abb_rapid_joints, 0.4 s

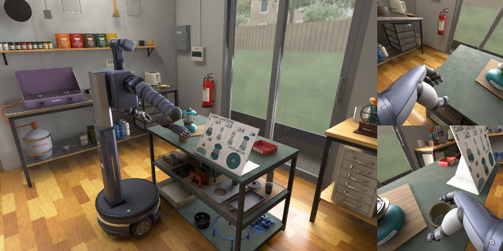R joints 33 61 -93 127 -21 -87 173, 408 -268 813, 64 28 -72, 40 -92 0, 93, tips 15 -7 124, 21 100 125, 4 100 125, -12 101 121, -28 101 104. L joints -2 38 -76 136 -47 -91 139, 302 91 842, 51 -46 -72, -67 -74 0, 40, tips 15 -19 124, 21 -74 125, 4 -75 125, -13 -75 121, -27 -77 109. Torso joints 720. Base. Camera -606 -1650 1503, 57 74 -35, 79 -61 -1
T_ROB_R: MoveAbsJ [33.3,61.5,-93.5,127.1,-20.5,-86.9,172.7], vmax, fine, tool0;
T_ROB_R: g_MoveTo 92.6;
T_ROB_R: Set_thumb [14.6,-7.3,124.1];
T_ROB_R: Set_index [21.2,100.2,125.5];
T_ROB_R: Set_middle [4.2,100.5,125.2];
T_ROB_R: Set_ring [-12.3,101.1,121.3];
T_ROB_R: Set_little [-27.7,100.6,104.3];
T_ROB_L: MoveAbsJ [-1.9,38.5,-75.6,135.9,-47.2,-90.6,138.8], vmax, fine, tool0;
T_ROB_L: g_MoveTo 40.3;
T_ROB_L: Set_thumb [15.2,-19.1,124.4];
T_ROB_L: Set_index [21.1,-74.2,125.4];
T_ROB_L: Set_middle [4.3,-74.6,125.1];
T_ROB_L: Set_ring [-12.5,-75.2,121.4];
T_ROB_L: Set_little [-27.3,-76.7,109.3];
Set_torso [719.8];
Set_base [0.0,0.0,0.0];

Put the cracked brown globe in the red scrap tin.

T_ROB_R: MoveAbsJ [33.0,61.5,-93.1,127.2,-20.6,-86.8,172.5], vmax, fine, tool0;
T_ROB_R: g_MoveTo 81.7;
T_ROB_R: Set_thumb [14.6,-0.8,124.2];
T_ROB_R: Set_index [21.2,95.7,125.5];
T_ROB_R: Set_middle [4.1,96.0,125.2];
T_ROB_R: Set_ring [-12.3,94.6,121.3];
T_ROB_R: Set_little [-27.8,98.1,105.8];
T_ROB_L: MoveAbsJ [-1.9,38.5,-75.6,136.0,-47.2,-90.6,138.7], vmax, fine, tool0;
T_ROB_L: g_MoveTo 40.4;
T_ROB_L: Set_thumb [15.4,-19.7,124.0];
T_ROB_L: Set_index [21.1,-74.1,125.4];
T_ROB_L: Set_middle [4.3,-74.8,125.1];
T_ROB_L: Set_ring [-12.6,-75.5,121.3];
T_ROB_L: Set_little [-27.2,-76.4,109.3];
